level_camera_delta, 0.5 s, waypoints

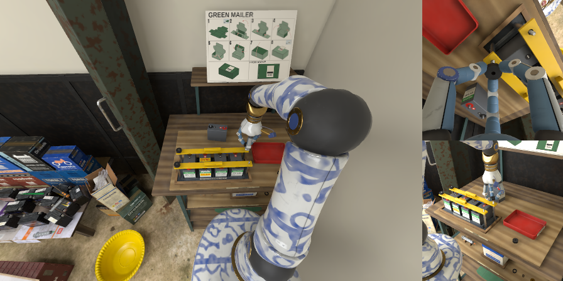R 167 534 463, 0 100 0, -94 0 -35, 21, tips 0 -18 145, 17 9 146, -15 9 146. Base. Camera 1549, 0 74 67, 100 0 0

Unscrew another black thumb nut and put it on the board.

R505496498500503500485t500507497i487494494m510496495 B500500500
